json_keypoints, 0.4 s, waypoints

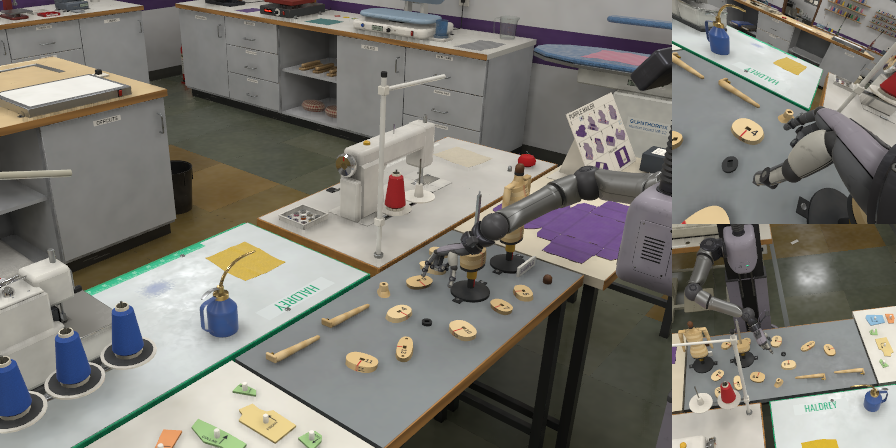R 551 92 863, 0 49 -87, 100 -1 0, 48, tips 12 -2 105, 12 81 105, 5 37 62, -8 34 55. Base. Camera -324 1479 1795, 60 -67 -43, -75 -66 0
{"arm": {"points": [550.9, 32.9, 967.4, 517.2, 92.7, 863.2, 585.5, 91.8, 863.0], "thumb": [12.4, -2.0, 104.5], "index": [12.4, 81.3, 105.1], "middle": [5.3, 36.5, 62.3], "ring": [-8.1, 33.6, 55.4]}, "base": [0.0, 0.0, 0.000]}

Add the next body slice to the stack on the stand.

{"arm": {"points": [606.9, 105.4, 906.9, 576.6, 170.6, 804.8, 644.8, 166.9, 805.1], "thumb": [12.3, -2.0, 104.5], "middle": [5.3, 36.4, 62.7], "ring": [-8.1, 33.6, 55.5]}}
